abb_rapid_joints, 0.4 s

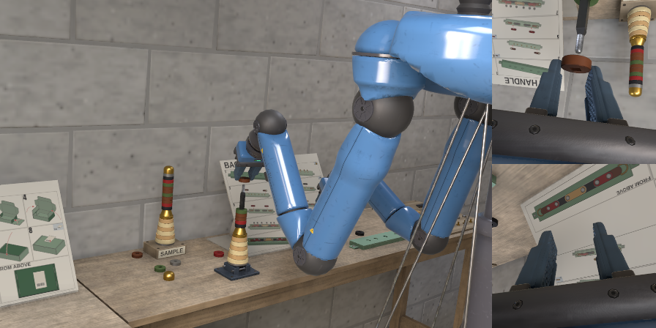R joints 3 7 117 -15 -90 22, 558 -302 128, 51 -29 -81, 50 87 0, 43. L joints -10 17 132 13 -104 -9, 553 85 280, 64 -33 -70, 46 89 0, 30. Torso joints 617. Base. Camera -514 1198 622, 68 -71 -20, -71 -70 8
T_ROB_R: MoveAbsJ [3.4,6.7,116.7,-15.1,-90.3,22.2], vmax, fine, tool0;
T_ROB_R: g_MoveTo 42.9;
T_ROB_L: MoveAbsJ [-9.8,16.8,131.9,12.8,-104.0,-9.4], vmax, fine, tool0;
T_ROB_L: g_MoveTo 29.7;
Set_torso [616.9];
Set_base [0.0,0.0,0.0];

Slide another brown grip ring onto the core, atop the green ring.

T_ROB_L: MoveAbsJ [-9.8,14.8,131.1,12.7,-101.3,-10.0], vmax, fine, tool0;
T_ROB_L: g_MoveTo 24.8;
Set_base [0.1,0.1,0.0];
